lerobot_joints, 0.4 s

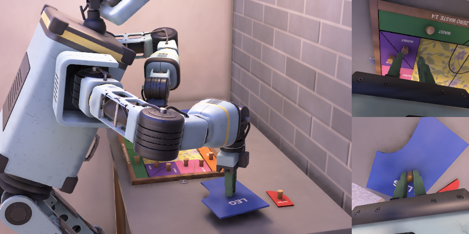R joints 108 80 -92 121 83 -81 -98, 398 -398 59, 0 0 -100, 65 76 0, 15. L joints 122 -6 -104 112 -90 75 108, 281 -88 64, -1 0 -100, 16 99 0, 34. Torso joints 399. Base. Camera -120 -1531 696, 29 90 -33, 95 -31 0
{"right_j1.pos": 108.2, "right_j2.pos": 80.2, "right_j3.pos": -91.9, "right_j4.pos": 120.9, "right_j5.pos": 82.9, "right_j6.pos": -81.3, "right_j7.pos": -97.9, "right_grip.pos": 13, "left_j1.pos": 122.3, "left_j2.pos": -5.5, "left_j3.pos": -103.7, "left_j4.pos": 112.2, "left_j5.pos": -90.3, "left_j6.pos": 74.6, "left_j7.pos": 108.0, "left_grip.pos": 31, "t1.pos": 399.4, "forward.pos": 0.0, "left.pos": 0.0, "turn_left.pos": 0.0}

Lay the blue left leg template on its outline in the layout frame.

{"right_j1.pos": 113.3, "right_j2.pos": 68.3, "right_j3.pos": -93.5, "right_j4.pos": 128.1, "right_j5.pos": 84.2, "right_j6.pos": -85.2, "right_j7.pos": -90.4, "right_grip.pos": 0, "left_j1.pos": 125.0, "left_j2.pos": 11.6, "left_j3.pos": -105.1, "left_j4.pos": 118.5, "left_j5.pos": -89.5, "left_j6.pos": 74.2, "left_j7.pos": 101.8, "left_grip.pos": 31, "t1.pos": 397.8, "forward.pos": -0.2, "left.pos": -0.1, "turn_left.pos": 0.0}
